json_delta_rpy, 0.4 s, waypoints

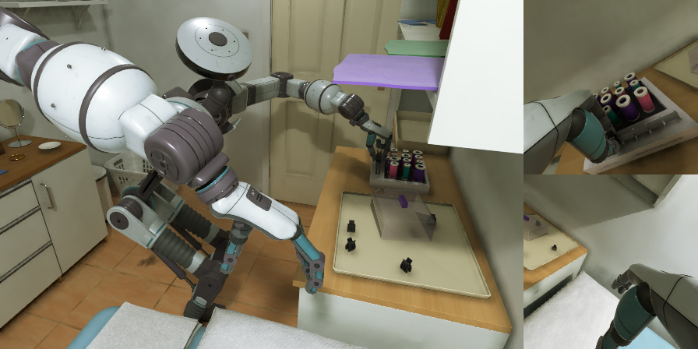R 472 -685 290, 0 0 -100, 100 0 0, 119, tips 21 -14 152, 30 130 154, 6 130 155. L 768 346 71, 12 -1 -99, -99 -3 -12, 3, tips 22 -40 153, 25 -70 155, 9 -56 79. Base. Camera 551 -1133 701, -18 87 -45, 98 20 0

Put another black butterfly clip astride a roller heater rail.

{"right": {"position": {"x": 0.3, "y": 0.1, "z": -0.1}}, "left": {"position": {"x": 0.3, "y": 0.4, "z": -0.6}, "rotation": {"roll": -0.3, "pitch": -3.6, "yaw": 0.0}, "grip": 0.08, "thumb": {"thumb_x": 0.0, "thumb_y": 5.2, "thumb_z": 0.0}, "index": {"index_x": -0.5, "index_y": -7.1, "index_z": 0.4}, "middle": {"middle_x": 0.0, "middle_y": 0.5, "middle_z": 2.0}}, "base": {"forward": 0.0, "left": -0.2, "turn_left": 0.0}}
